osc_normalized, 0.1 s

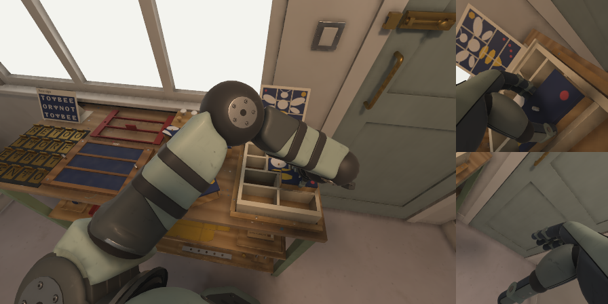R 430 -358 261, 0 0 -100, 100 0 0, 81, tips 13 -10 103, 18 89 104, 3 90 105, -11 90 102. L 538 -23 111, -1 2 -100, -96 -28 0, 49, tips 13 -9 105, 20 -70 106, 5 -71 106, -9 -36 47. Base. Head 26 49. Camera 125 32 629, 59 29 -75, 44 -90 0

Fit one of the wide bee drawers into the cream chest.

[0.000, 0.000, 0.000, 0.000, 0.000, 0.000, -1.00, 0.000, 0.000, 0.000, 0.000, 0.000, 0.000, 0.000, 0.000, 0.000, 0.000, 0.000, 0.000, 0.000, 0.000, -0.009, 0.000, 0.000, 0.000, 0.15, 0.000, 0.000, 0.000, 0.000, 0.000, 0.000, 0.000, 0.000, 0.000, 0.000, 0.000, 0.000, 0.000, 0.000, 0.000, 0.000, 0.000]
